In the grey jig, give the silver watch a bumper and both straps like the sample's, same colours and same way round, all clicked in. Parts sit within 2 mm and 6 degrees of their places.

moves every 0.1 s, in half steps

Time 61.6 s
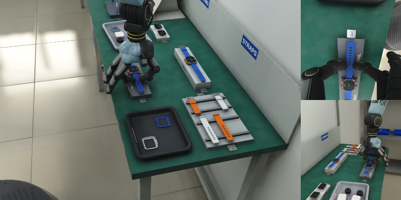C541 R491673481500600500403500476012t500479658i530605671m500515660r470606670e463501435

Rt500498500m500502500
Rt500495500i500503498m500506500r500503498
Rt500497500i500511493r500511493
Rt500499500i500515490r500512492
Ri500514490r500511492
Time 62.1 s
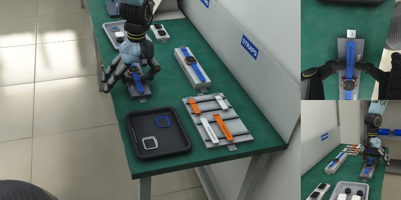C541 R491673481500600500403500476022t500476658i530617664m500521660r470616664e463501435

R500496500i500509493m500501500r500509493
R500488500i500505495r500507495
R497480510i500503497r500505496
R492478525i500503497
R490482539i500503497
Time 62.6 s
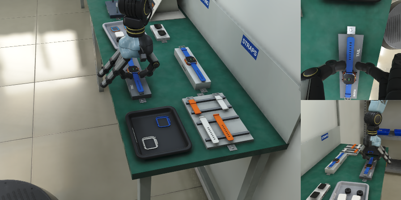C541 R490669484500600500403500476022t500476658i530621660m500521660r470621660e461498435

R489490549r500502498
R489498547r500503497
R490500537i500503497r500503497
R495500521i500503497
Rr500503497
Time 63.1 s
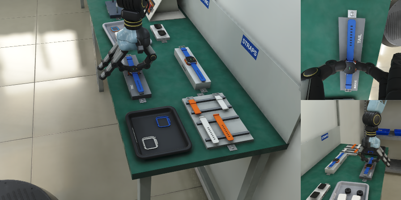C541 R488668493500600500403500476022t500476658i530619662m500521660r470618662e460499441

Ri500503497r500503497
Ri500506494r500506494
hold
Rt500504500m500496500
R500502500t500505500m500495500
R500504500m500495500
R500506500t500504500m500495500
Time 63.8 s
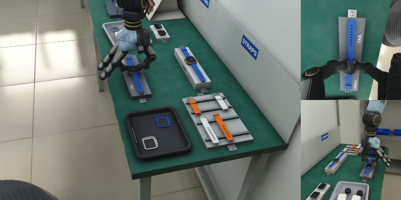C541 R488669493500600500403500476014t500480658i530619662m500517660r470619662e460499441

R500506500t500503500m500495500
R498506500t500503500m500495500
R498504500t500504500m500495500
R500504500t500504500m500495500
R500506500t500504500m500495500
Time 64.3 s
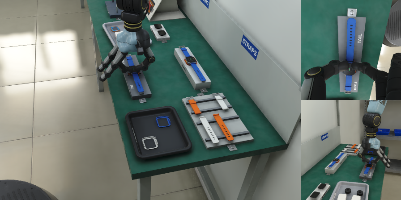C541 R487670493500600500403500476003t500484658i530619662m500511660r470619662e460500442

R500506500t500505500m500496500
R500506500
R500510500t500505500
R498516498t500502498i500505495m500494497r500505495
R498524498t500511492i500503498m500480487r500503498
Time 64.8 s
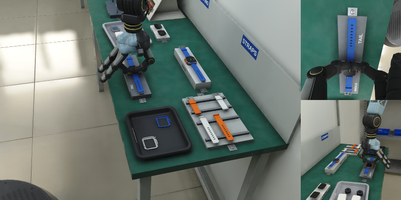C541 R488671493500600500403500476000t500488658i530619662m500508660r470619662e461501442

R496532497t500519486i500499500m500468475r500499501
R498534498t500522484i500495504m500464470r500495504
R496534497i500492506m500466474r500492506
Rt500520488i500492506r500492506
Ri500492506m500466476r500494504
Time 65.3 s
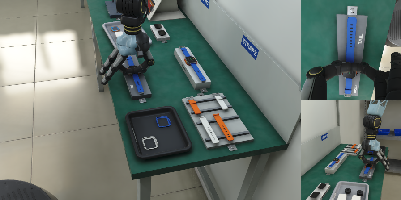C541 R487673493501600501403501476000t500490653i530614666m500506655r470614666e461502443

Rt500496505i500512490m500503505r500512490
Rt500499505m500500505
R498530498t500494505m500507505r500511491
R500512500t500490506i500508493m500510506r500505495
R500492500t500485507i500505496m500513506r500502498
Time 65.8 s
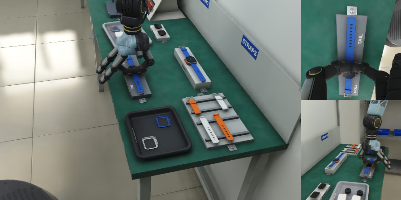C541 R487673493501600501403501476000t500489653i530622660m500508655r470623658e461502443

R502478500t500479507i500504496m500515505e491484495
R500472500t500481505i500501499m500514503e489480494
R498480500t500493500m500507500
Rt500501499m500502500
Rt500504498
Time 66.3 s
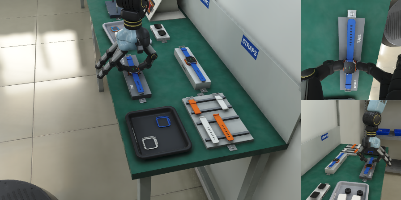C541 R487668493500600500403500476030t500471659i530625657m500524660r470625657e459499442

Rt500504499
R500498500t500501500m500501500
R500488500t500496500m500505500
R500474500t500492500m500508500
R498456498t500489501m500511501
